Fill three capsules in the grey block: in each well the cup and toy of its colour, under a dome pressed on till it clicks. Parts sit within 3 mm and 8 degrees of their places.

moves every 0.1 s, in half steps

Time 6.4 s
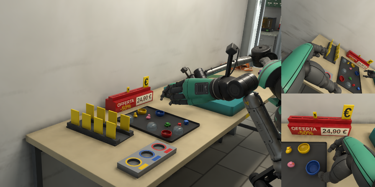C519 R537643635453582468445500583040t515509624i515584625m506544574r490540566l479539560e655577641 L541576483506543590600494496096t515512623i521394624m504394625r487393622l472396602e610622413

R498498501
hold
hold
R491506489
R482512477
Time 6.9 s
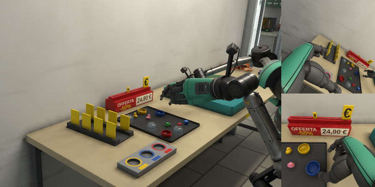C519 R537643634452582469445500583040t515509624i515584625m506544574r490540566l479539560e654577641 L541576483506543590600494496096t515512623i521394624m504394625r487393622l472396602e610622413

R474522467
R471528466
R475534471
R483534479
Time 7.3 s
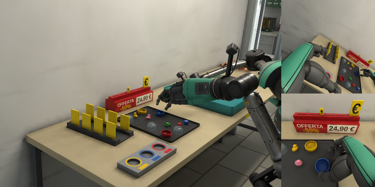C519 R532648628452582468445500583040t515509624i515584625m506544574r490540566l479539560e648583642 L541576483506543590600494496096t515512623i521394624m504394625r487393622l472396602e610622413

R491532489
R496530495
R500522500
R500516500
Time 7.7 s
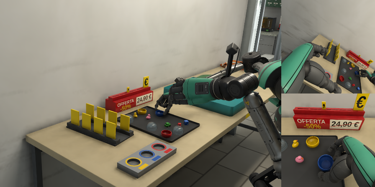C519 R530654626452582468445500583040t515509624i515584625m506544574r490540566l479539560e645586642 L541576483506543590600494496096t515512623i521394624m504394625r487393622l472396602e610622413

R500506500
hold
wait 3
Rt500503500i500497500
Rt500505500i500494500
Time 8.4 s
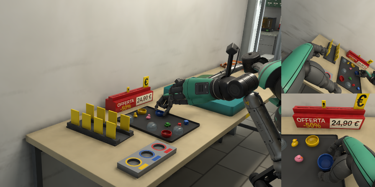C519 R530655626452582469445500583040t515509624i515584625m506544574r490540566l479539560e645586642 L541576483506543590600494496096t515512623i521394624m504394625r487393622l472396602e610622413

Rt500505500
Rt500504500i500495500
Rt500504500i500495500
Ri500495500
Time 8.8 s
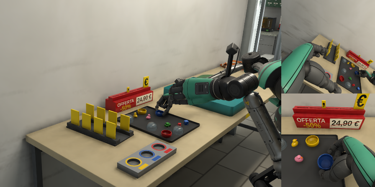C519 R530655626452582469445500583031t515515624i515577625m506544574r490540566l479539560e645586642 L541576483506543590600494496096t515512623i521394624m504394625r487393622l472396602e610622413

Rt500504500i500496500
Rt500504500i500496500
Rt500503500i500498500m500500499
Rt500505499i500495499m500500497r500501498l500500498
R500498500r500500497l501500497
R502486499t500506499i500494499m500500497
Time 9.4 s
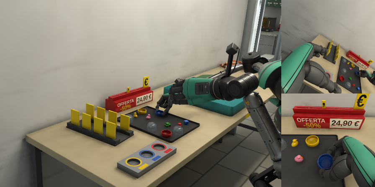C519 R530655626452582469445500583027t515517624i515574625m506544572r490540564l479539557e645586642 L541576483506543590600494496096t515512623i521394624m504394625r487393622l472396602e610622413

R501468497m500500497r500500497l501500497
R498446486500494500500m500500497r500500497
R494432470500488500500m500500497
R488432442500482500500m500500497r500501498l500501499
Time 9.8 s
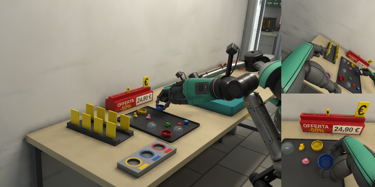C519 R530644622454582466441500580027t515517624i515574625m506544568r490540561l479539555e647584642 L541576483506543590600494496096t515512623i521394624m504394625r487393622l472396602e610622413

R483442416500478500500
R479458401500476500500
R477472395500474500500r500501499l500501499
R477482390499474498500
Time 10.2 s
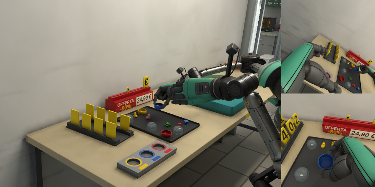C519 R526636602460582459428500569027t515517624i515574625m506544566r490541559l479540554e642587641 L541576483506543590600494496096t515512623i521394624m504394625r487393622l472396602e610622413

R477488390499474498500
R477492390498472501500
R477498390498472501500
R478500392500472500500
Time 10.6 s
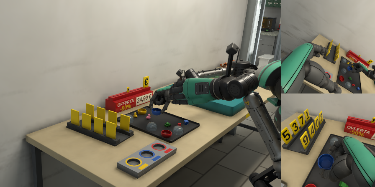C519 R522635580469582452416500555027t515517624i515574625m506544566r490542559l479541554e631596639 L541576483506543590600494496096t515512623i521394624m504394625r487393622l472396602e610622413

R477500390500472500500e435538472
R477498390500472500500e433534467
R477500389498472501500e433534462
R479504390500474500500e433536456
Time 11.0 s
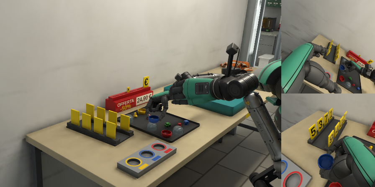C519 R518635558479582447407500537027t515517624i515574625m506544566r490542559l479541554e617604632 L541576483506543590600494496096t515512623i521394624m504394625r487393622l472396602e610622413

R477504390500476500500e433532452
R478508392500476500500
R479516394498478501500
R482518406499482503500
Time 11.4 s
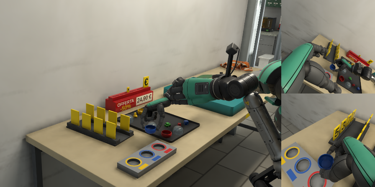C519 R514637536488582444402500522027t515517624i515574625m506544566r490542559l479541554e604610622 L541576483506543590600494496096t515512623i521394624m504394625r487393622l472396602e610622413

R486522422498486501500
R489520442500492500500
R492516458
R495508478
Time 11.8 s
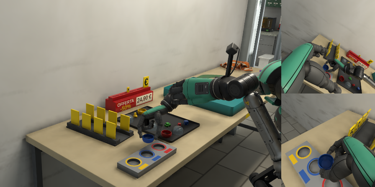C519 R512641525491582444401500516027t515517624i515574625m506544566r490542559l479541554e597614613 L541576483506543590600494496096t515512623i521394624m504394625r487393622l472396602e610622413

hold
hold
R503500501
hold
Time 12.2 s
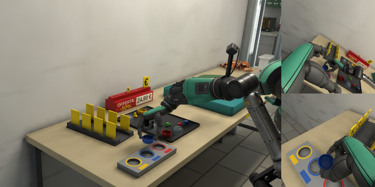C519 R512641525491582444401500517027t515517624i515574625m506544566r490542559l479541554e597614612 L541576483506543590600494496096t515512623i521394624m504394625r487393622l472396602e610622413

R501502493
R500504483
R499512470
R498520464e487506477
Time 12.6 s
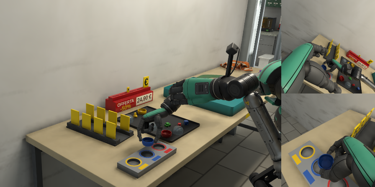C519 R512643521491582444401500517027t515517624i515574625m506544566r490542559l479541554e596615610 L541576483506543590600494496096t515512623i521394624m504394625r487393622l472396602e610622413

R500528468
R500530478
R500530489
R500526496
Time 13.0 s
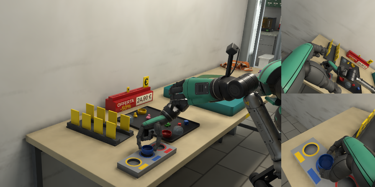C519 R512649517491582444401500517027t515517624i515574625m506544566r490542559l479541554e594617607 L541576483506543590600494496096t515512623i521394624m504394625r487393622l472396602e610622413

R500520500
R500516500
R500510500t499506500i501494500
hold
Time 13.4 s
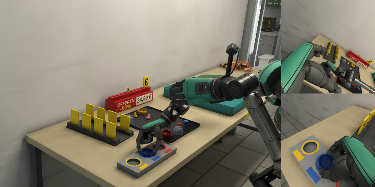C519 R512652517491582444401500517027t514517624i515574625m506544566r490542559l479541554e595619607 L541576483506543590600494496096t515512623i521394624m504394625r487393622l472396602e610622413

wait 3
Rt500503500i500497500
Rt500499500i500499500
Ri500501500
Rt500498500i500502500
Rt500498500i500503500
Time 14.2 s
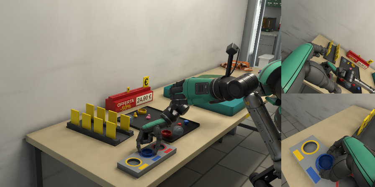C519 R512652517491582444401500517029t514516625i515576626m506544566r490542559l479541554e595619607 L541576483506543590600494496096t515512623i521394624m504394625r487393622l472396602e610622413

Rt500497500i500503500
Rt500492500i500509500m500500503r500500502l500500502
Rm500500505l500499504
Rt501495500m500500506
